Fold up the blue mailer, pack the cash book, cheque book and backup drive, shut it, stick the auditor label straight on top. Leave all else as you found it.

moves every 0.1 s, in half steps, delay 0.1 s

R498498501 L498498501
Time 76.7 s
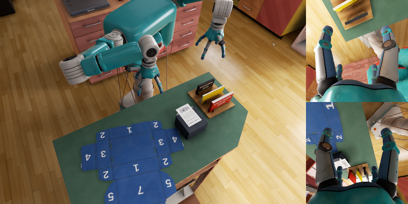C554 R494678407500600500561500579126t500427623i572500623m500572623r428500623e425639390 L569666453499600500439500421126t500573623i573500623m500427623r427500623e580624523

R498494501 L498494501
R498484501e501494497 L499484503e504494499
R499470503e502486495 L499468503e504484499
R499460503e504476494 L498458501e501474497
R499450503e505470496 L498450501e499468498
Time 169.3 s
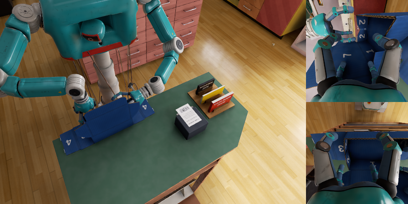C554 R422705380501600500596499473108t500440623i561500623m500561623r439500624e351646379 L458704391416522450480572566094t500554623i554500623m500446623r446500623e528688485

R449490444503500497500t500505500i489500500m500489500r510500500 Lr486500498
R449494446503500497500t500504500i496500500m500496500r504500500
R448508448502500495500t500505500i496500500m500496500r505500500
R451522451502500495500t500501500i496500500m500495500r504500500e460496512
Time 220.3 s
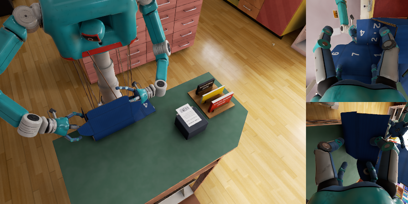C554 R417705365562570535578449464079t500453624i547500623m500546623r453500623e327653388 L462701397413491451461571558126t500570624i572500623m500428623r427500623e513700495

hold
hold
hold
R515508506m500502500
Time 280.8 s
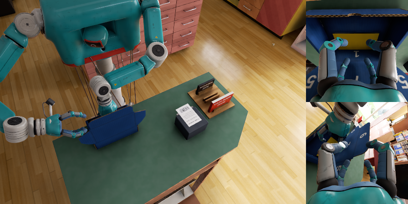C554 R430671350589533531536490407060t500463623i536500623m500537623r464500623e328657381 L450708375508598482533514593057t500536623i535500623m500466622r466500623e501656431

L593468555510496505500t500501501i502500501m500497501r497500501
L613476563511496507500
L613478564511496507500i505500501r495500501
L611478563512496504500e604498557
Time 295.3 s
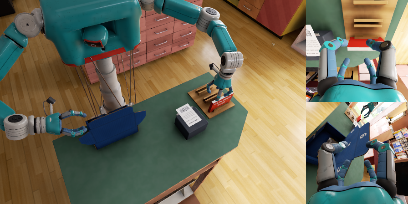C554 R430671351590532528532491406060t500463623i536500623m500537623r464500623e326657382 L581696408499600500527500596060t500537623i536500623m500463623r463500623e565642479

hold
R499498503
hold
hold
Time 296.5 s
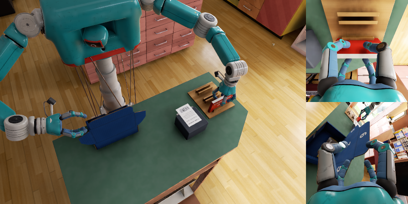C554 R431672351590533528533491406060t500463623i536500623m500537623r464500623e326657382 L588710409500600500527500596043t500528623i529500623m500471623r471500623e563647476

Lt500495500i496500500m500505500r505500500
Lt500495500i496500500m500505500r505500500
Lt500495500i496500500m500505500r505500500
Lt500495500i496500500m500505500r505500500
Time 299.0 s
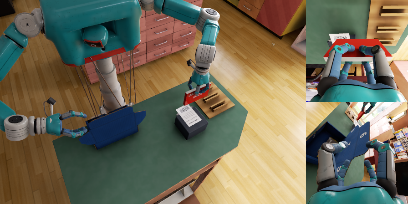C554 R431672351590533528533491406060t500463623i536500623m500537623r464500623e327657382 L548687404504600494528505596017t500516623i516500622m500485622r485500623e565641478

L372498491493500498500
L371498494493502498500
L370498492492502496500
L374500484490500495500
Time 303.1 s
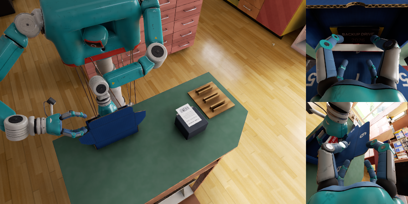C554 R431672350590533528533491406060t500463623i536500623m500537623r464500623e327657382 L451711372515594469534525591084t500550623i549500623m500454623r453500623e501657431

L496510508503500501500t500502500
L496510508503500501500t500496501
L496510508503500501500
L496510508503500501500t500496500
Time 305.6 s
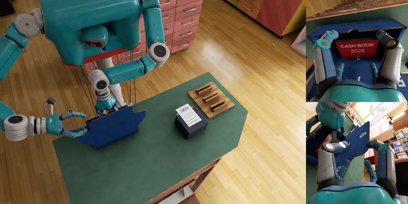C554 R431672350590533528533491406060t500463623i536500623m500537623r464500623e327657382 L446707384506598483543513589111t500562623i561500623m500438623r438500623e504657432

L492538537504532499500
L496550512502518499500
L499550498501516497500
L502544495501520496500
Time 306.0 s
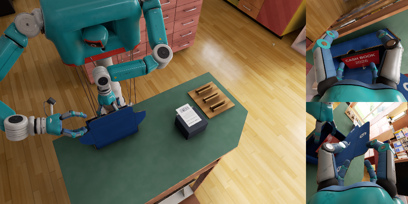C554 R431672350590533528533491406060t500463623i536500623m500537623r464500623e327657382 L445714392502599484563511577111t500562623i561500623m500438623r438500623e507662434

L502530495499522496500
R501498504 L501520497499522496500
R510498509 L502514499501516497500
R515498514499498498500 L502516499502510499500
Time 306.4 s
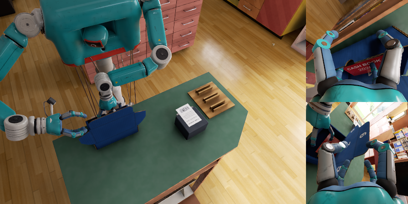C554 R431672351590533528533491406060t500463623i536500623m500537623r464500623e327657382 L445721391503598483575509566111t500562623i561500623m500438623r437500623e507663435

R511498509 L501514497503506501500r504500501
Lr506500502
Lr508500502
Lt500499500r509500503
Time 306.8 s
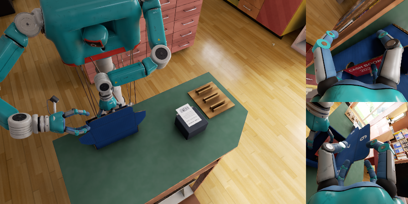C554 R433672353590532529533491406060t500463623i536500623m500537623r464500623e328657382 L445722391504598481578509562111t500562623i561500623m500438623r433500621e506663435

Lr510500503
Lr511500504
R501500497 Lr512500504
R501500496 Lr513500504
Lr514500503
Lr515500503
Lr516500503
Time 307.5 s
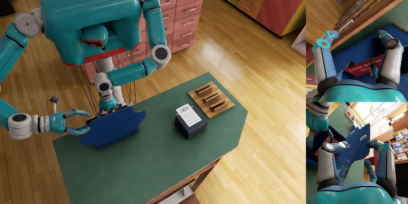C554 R433672352590532529533491406060t500463623i536500623m500537623r464500623e328658382 L445722391504598481578509562111t500562623i561500623m500438623r434500622e506663435

Lr517500504
R510498503 Lt500498501r518500504
R527498512 Lt500498501
R545498520 Lt500498500r519500503
R558500527501500502500e528498484 Lr520500503
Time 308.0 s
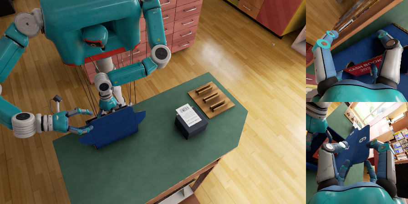C554 R437671354590532529533491406060t500463623i536500623m500537623r464500623e329658381 L445722391504598481578509562111t500562624i561500623m500438623r434500622e506663435

R547506526477500495500e514502493 Lr521500503
R522520522437502484500e484516516 Lr522500503
R500526519411500482500 Lt500498500r522500503
R487522517406496492500 Lr523500503
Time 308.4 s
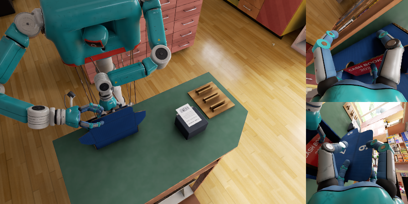C554 R445675359592533518531461413060t500463623i536500623m500537623r464500623e331659380 L445722391504598481578509562111t500562623i561500623m500438623r435500622e506663435

R484518516412490503500
R481520513412482509500 Lr524500503
R480522509413478513500m500494500r496500500 Lr525500503
R482522504419476515500m500491499r493500500 Lr526500503
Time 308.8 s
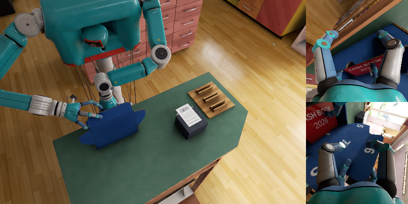C554 R441680362591542501539418459068t500463623i536500623m500545624r470500622e324657384 L445722390504598481578509562110t500561623i561500623m500438623r435500622e506663435

R484524503429476514500m500488499r489500501
R488528502439476513500m500486498r487500501 Lr527500503
R492532501453480510500m500483498r486500501 Lt500499501r528500503
R496536499473486507500m500482498r487500501
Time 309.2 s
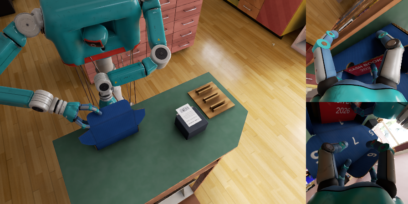C554 R438685363587549493549413509068t500463623i536500623m500545623r469500622e321655385 L445722390504598481578509562110t500561623i561500623m500438623r435500622e506663435

R499540498494496506500m500483498r487500501 Lr529500503
R502544495515508506500m500484498r489500501 Lr529500502
R502534495518510504500m500485497 Lr530500502
R499516496503500503500m500485497
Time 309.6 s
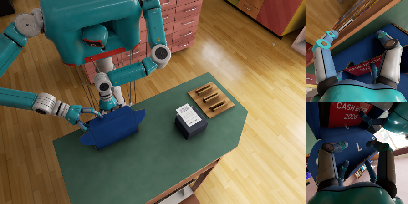C554 R438692363586550492551415511061t500463623i536500623m500538623r459500623e322658385 L445722390504598481578509562109t500561624i561500623m500438623r436500623e506663435

R497494499494496502500r498500500 Lr531500502
R496472501496498499500r501500500 Lt500500499
R499458503518508498500m500493499r506500500
R502450499553522494500m500496499r507500500e499476490 Lr532500501
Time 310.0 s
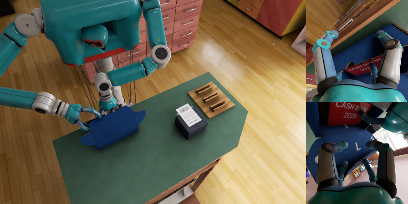C554 R438689364586550492550415513052t500463623i536500623m500529622r456500624e321657385 L445722390504598481578509562110t500561623i561500623m500438623r436500623e506663435

R506458498559524494500m500499500e501484491
R504478499535512496500m500502500 Lr533500501
Rm500504501r502500500 L501512504
R499498498500500500500m500505501 Lt500500501
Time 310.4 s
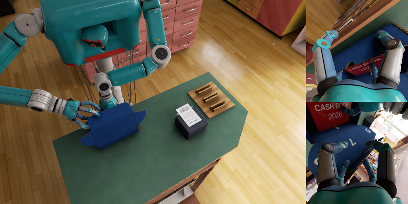C554 R438682364587549497547414481052t500463623i536500623m500529622r462500624e321654384 L445722390504598480578509562110t500561623i561500623m500438623r437500623e506663435

Rm500505501 Lr532500501
Rm500505501
Rm500504501 Lr533500501
Rm500503501
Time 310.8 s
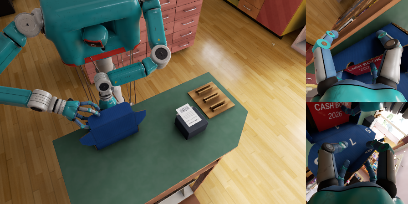C554 R438682364587549497547414481058t500463623i536500623m500535623r463500624e321654384 L445722390504598480578509562110t500562624i561500623m500438623r438500623e506663435

Rm500502500
hold
Rm500501500
hold
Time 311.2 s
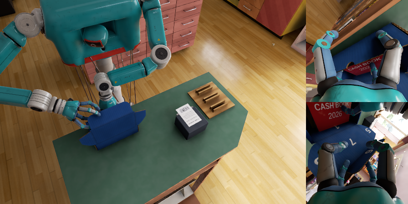C554 R438682364587549497547414481061t500463623i536500623m500538623r463500624e321654384 L445722390504598480578509562110t500562624i561500623m500438623r438500623e506663435

Ri499500500m500499500r502500500 Lr530500501
R485496493t500509500i491500500m500490500r510500500 L501508502508494506500t500491500i492500500m500508500r518500501
R461490480t500512500i488500500m500488500r513500500 L499500498508484506500t500488500i489500500m500511500r515500501
R440486468t500512500i488500500m500498500r513500500 L496482501507476508500i489500500m500511500r513500501
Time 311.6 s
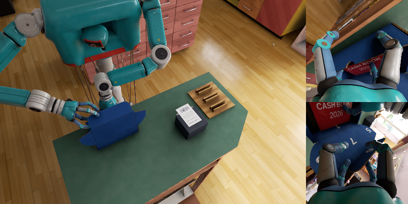C554 R436682362587549497547414481052t500468623i532500623m500534624r468500624e321653384 L445721390504598481576509565103t500558624i557500623m500442623r440500623e506663435

R427484462t500502499i496500498m500495498r505500498 L496462506503470509500t500493500i489500500m500511500r513500501
R438486462492490501500t500513494i480500491m500477491r521500490 L498442507501468508500t500496500i489500500m500511500r511500500e508484493
R465490466479472501500t500523488i468500481m500462481r533500480 L498432507501468508500t500496500i489500500m500511500r511500500
R484494472471460502500t500500502i501500502m500501502r499500502 L519436519494488508500t500494500i488500500m500512500r511500500
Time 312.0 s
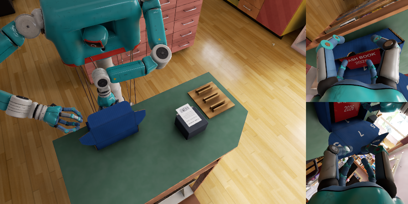C554 R423679354587549499549414487023t500481620i516500619m500518619r486500619e312649389 L444712391503598483560512579080t500549624i544500623m500456623r455500624e507661434

R488496472468458500500t500492505i510500507m500509506r490500507 L550446546484522510500t500493500i488500500m500512500r512500500
R491494474466460501500t500494504i507500506m500505505r492500506 L579454562476544510500t500491500i487500500m500512500r513500500
R491492475466460501500t500497502i506500503m500504503r492500503 L592460557472554510500t500488499i487500499m500513499r513500499
R489496474466458501500 L598464544470558510500t500487499i492500499m500512499r512500499
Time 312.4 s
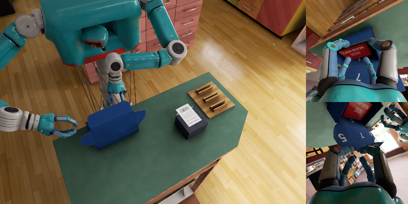C554 R420678348585552514548415522023t500481622i516500621m500517622r485500621e317654387 L457701400491595471571527565057t500539624i530500624m500469624r469500624e524659439

R491502474467458503500 L604466536470560510500t500487500i494500500m500506500r506500500
R498504477467458503500 L605464517470560510500t500488500i496500500m500504500r505500500
R502508480467458503500m500501500 L595462488472558510500t500497499i493500498m500507498r507500498
R502512480466460501500 L583458459472556510500t500489495i479500491m500521491r521500491
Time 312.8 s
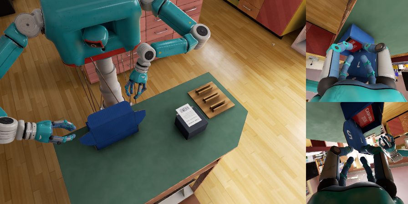C554 R419679343577558526537426556027t500479623i520500623m500520623r480500623e325655382 L478694405468585459587543521032t500524623i522500623m500478623r478500623e553654462

R502514480468462500500 L571458437474550509500t500497499i496500499m500504499r504500499
R502514482469462502500 L564460423474548509500t500491497i491500496m500508496r509500496
R504512482469460502500e539486478 L551476410475546509500t500504503i509500504m500490504r490500504
R503510484473466503500 L534490416479538507500t500503503i509500504m500491504
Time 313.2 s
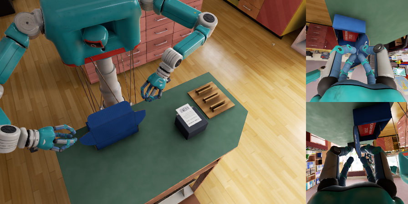C554 R419683339568566533518442579028t500479623i520500623m500521623r479500623e334655377 L493686390446574459584550480014t500516620i511500619m500489619r490500619e562645472

R501504491485480501500 L513498453489522504500
hold
L498496505497502499500r498500501
Lm500499500
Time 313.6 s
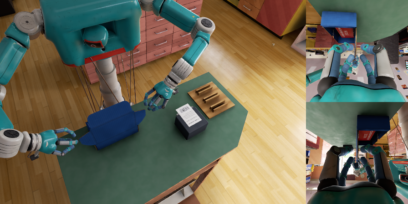C554 R420684337563569535507450586028t500479623i520500623m500521623r479500623e339653374 L495686381439569462579551465028t500521624i520500623m500480623r480500623e559648467

hold
hold
hold
R498496505
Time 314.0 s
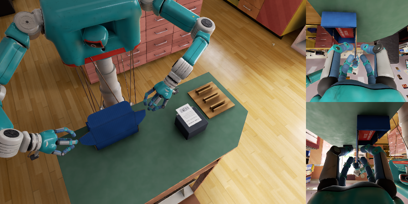C554 R420684337563569535508450586028t500479623i520500623m500521623r479500623e339653374 L495686381439569462579550465028t500521624i520500623m500480623r480500623e559648467

R498496505
hold
hold
R517518519496504499500 L478518491497506499500
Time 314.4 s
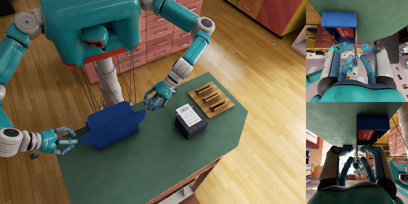C554 R419684338563569535508450586028t500479623i520500623m500521623r479500623e339653375 L495686381439569462579550465028t500521624i520500623m500480623r480500623e559648467

R534540537492506496500 L456540477494514496500
R540550535 L448548473
R540544524503506501500 L455542475503498501500
R529528517525528512500 L474528486524474515500
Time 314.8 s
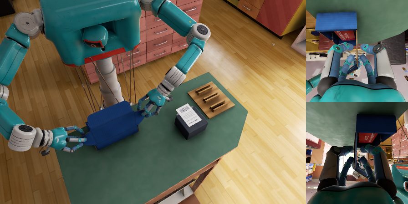C554 R426693343565569531510452587028t500479623i520500623m500521623r479500623e338658377 L487694377438570464578548459028t500521624i520500623m500480623r480500623e553652461

R512512511545552520500 L488512496541448526500
R499502511539562516500 L490502508534436524500
R494498519526566508500e444494522 L487500517520434516500e515504524
R491498524518568502500 L484498520513434514500e501544534
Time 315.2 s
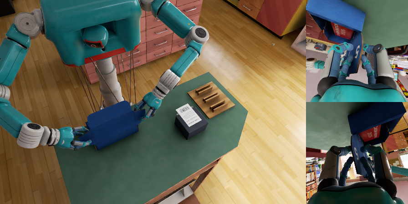C554 R429696345568569524544435562028t500479623i520500623m500521623r479500623e338660378 L484697376442569457576565502029t500521624i520500623m500479623r480500623e551654460

R495498527515570501500 L479498520509432514500t500500499e476588536
R499500528513570500500 L478498516504428511500e457600530
R504500530509568497500e467524533 L475498513501428510500t500499499e444590515
R509500533504566494500t500501500e486556539 L469498509498432507500
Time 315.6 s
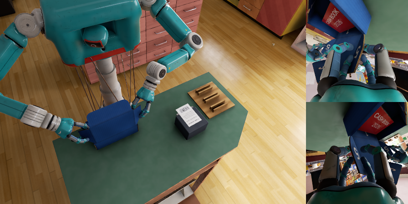C554 R428696350573568494567431526029t500479623i520500623m500521623r479500623e325658384 L480697379463568436559570540029t500522623i520500623m500479623r480500623e548669467

R516498533500562494500e509570537 L467498503494438502500
R522496528495560493500e530582536 L464498500492440501500t500497500
R526496521494558494500t500502499 L464498493492442501500
R529498515495558491500t500503499 L466498488490442501500t500497499
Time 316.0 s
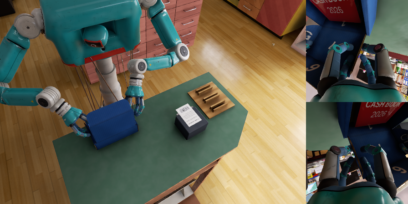C554 R432696356566565462569428496029t500478624i520500623m500521623r479500623e325671391 L475697379495564424535573559030t500522624i520500623m500479623r480500623e533683465

R529498509499562485500 L471498483487440506500t500497499
R521496505500550487500 L478498486489454506500
R505498502494512502500 L491498499500490494500
R489500498488470519500t500502499 L505500509509532478500
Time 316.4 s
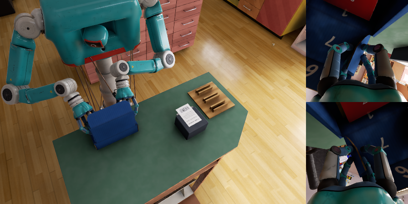C554 R436696357553559439558422475028t500479623i520500623m500521623r479500623e340688399 L471697376521559422511578562028t500520623i520500623m500479623r478500624e514690460

R475500490481436532500 L522500514516566467500r501500499e597458505
R471500485480416534500 L531498517517584462500e622436511
R474498479480412528500 L536496511512586466500e618424518
R477496476485424518500 L532496506506574475500e598426519
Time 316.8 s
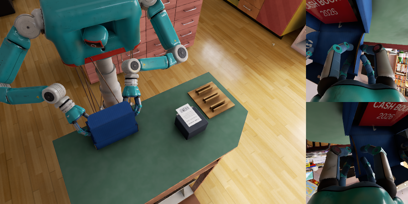C554 R432696355564565460575437519027t500481623i520500623m500521623r479500623e328672390 L475697379497564424558564551027t500519623i520500623m500479623r480500623e530682461

R487494486492458507500t500499500 L516496503502542489500t500501500
Rt500499501 L505498502
hold
L499498503500500500500t500501500
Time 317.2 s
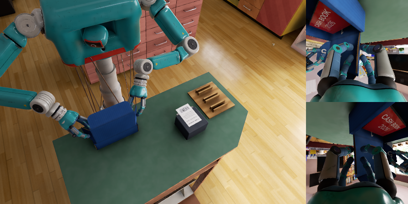C554 R429696353570566474570442542027t500480623i520500623m500521623r479500623e322657385 L478697379482566427574558535027t500520623i520500623m500479623r480500623e543672463

R496496501498498501500t500494500i507500500m500506500r494500500 L501494504499502498500t500507500i506500500m500494500r494500500
R486486503496490501500t500485500i515500500m500514500r486500500 L506486511501510496500t500515500i514500500m500486500r485500500
R473474507497484503500t500480500i520500500m500520500r480500500 L509474525501514496500t500520500i520500500m500480500r480500500
R457456517i516500500 L509456545499510496500
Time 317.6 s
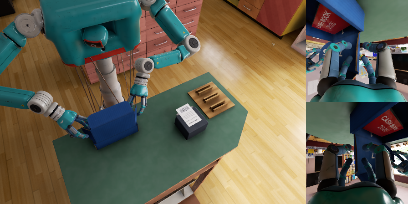C554 R427694353571567476569444546046t500470624i529500623m500529623r471500623e321655385 L479696381480567429577556531046t500531623i529500623m500471623r471500623e545670463

R457448517507502502500 L512446547506500504500
R478452491535520505500 L522450514524482528500r496500500
R503460459562534508500 L533458474542466549500
R516462444573540509500 L537464455549460557500
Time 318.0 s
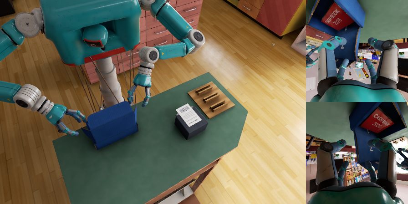C554 R421685353567572483573439531069t500459623i541500623m500541623r459500623e315644386 L482686387475572435567561542070t500542623i541500623m500459623r459500623e550665466

R519462445575540508500 L537464455549460557500
R515460450575540508500 L535462460547460558500
R520462461562534508500 L519464464540466550500
R542472492530518507500 L483472464522482522500
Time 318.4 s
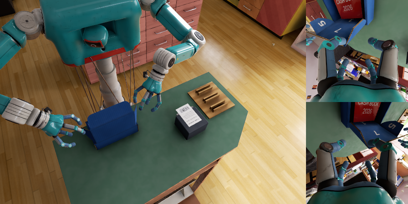C554 R425677342561579507577442474070t500458623i541500623m500542623r458500623e328642376 L490679377460579453522558579070t500542623i541500623m500459623r459500623e549661460

R551484518503502503500 L457482468504498499500
R528492520 L465490485
hold
R501498502498500501500
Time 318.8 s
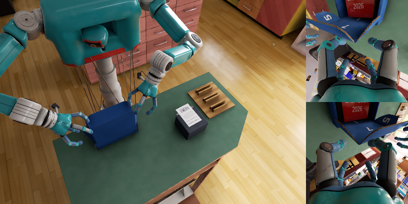C554 R432675343560580510578446468070t500458623i541500623m500542623r458500623e337641372 L484676372459580456517554582070t500542623i541500623m500459623r459500623e543658452

hold
hold
R510504505507504502500 L491504493506496504500
R522510507515510501500 L485512486510490511500
